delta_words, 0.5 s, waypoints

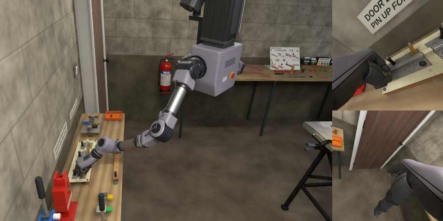R 195 676 2036, 0 100 0, -78 0 62, 96, tips 15 -12 123, 26 105 124, 5 106 125, -16 106 122, -40 102 103. L -399 995 1110, -11 99 -5, 95 12 28, 0, tips 15 -40 123, 21 -50 124, 5 -58 124, -12 -43 56, -28 -41 51. Base. Camera 1892, 3 46 89, 100 -5 0

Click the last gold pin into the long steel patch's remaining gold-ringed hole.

R right 1 up 1 tipaway 0 L up 4 tipright 1t504472486i499514493m500516492r500501500l500501500 B500501500
